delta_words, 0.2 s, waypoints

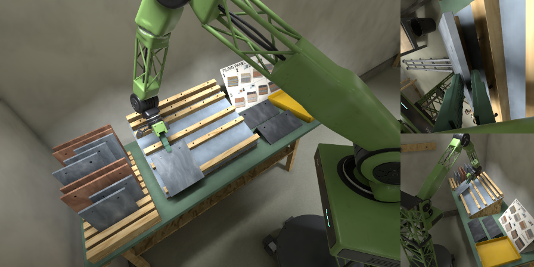R -225 587 575, 27 85 -45, -44 53 73, 14. Camera 712, -10 65 75, 99 15 0

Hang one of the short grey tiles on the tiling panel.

R left 9 down 16 away 16 tipaway 7 tipleft 4 close 14
